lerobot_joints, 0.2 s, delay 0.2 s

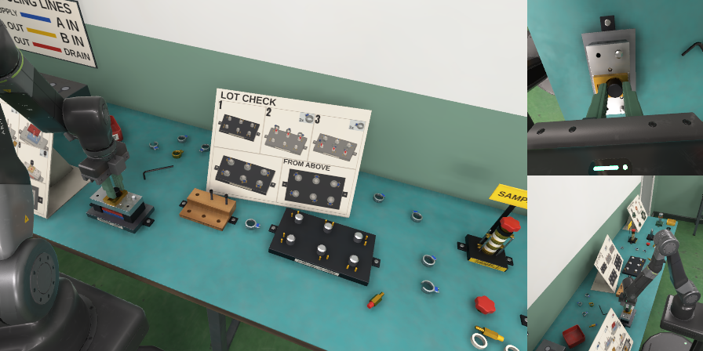R joints -31 35 113 0 32 -60, 399 126 88, 0 0 -100, 100 1 0, 21. Torso joints 482. Base. Camera -40 -415 716, 70 23 -68, 36 -93 5
{"j1.pos": -30.8, "j2.pos": 35.1, "j3.pos": 112.8, "j4.pos": -0.2, "j5.pos": 32.2, "j6.pos": -59.7, "grip.pos": 19, "t1.pos": 482.2, "forward.pos": 0.0, "left.pos": 0.0, "turn_left.pos": 0.0}

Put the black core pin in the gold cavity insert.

{"j1.pos": -30.9, "j2.pos": 35.2, "j3.pos": 112.8, "j4.pos": -0.2, "j5.pos": 32.2, "j6.pos": -59.6, "grip.pos": 35, "t1.pos": 482.3, "forward.pos": 0.0, "left.pos": 0.0, "turn_left.pos": 0.0}
